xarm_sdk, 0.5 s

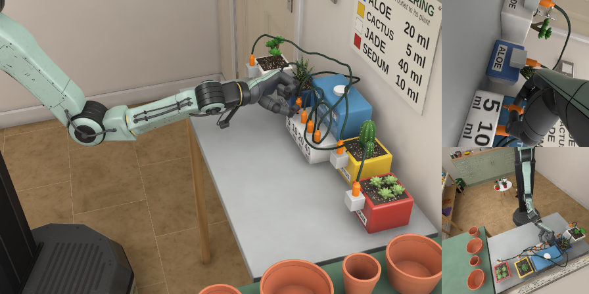R 862 93 86, 92 -19 -35, 27 94 21, 3, tips 23 38 130, 25 66 131, 8 54 76, -14 51 67. Camera 792 -1160 907, -10 79 -61, 99 9 -5
arm.set_servo_cartesian([861.6, 92.5, 86.4, 148.4, 66.1, 134.4])
arm.set_gripper_position(23)
arm.move_thumb(23.0, 38.2, 129.6)
arm.move_index(24.6, 66.4, 131.2)
arm.move_middle(8.3, 54.4, 75.8)
arm.move_ring(-13.5, 51.5, 67.4)

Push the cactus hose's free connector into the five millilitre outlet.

arm.set_servo_cartesian([860.9, 92.6, 75.0, 148.4, 66.1, 134.4])
arm.set_gripper_position(0)
arm.move_thumb(24.7, 52.2, 123.5)
arm.move_index(27.4, 56.0, 125.0)
arm.move_middle(8.3, 54.4, 75.9)
arm.move_ring(-13.5, 51.4, 67.5)
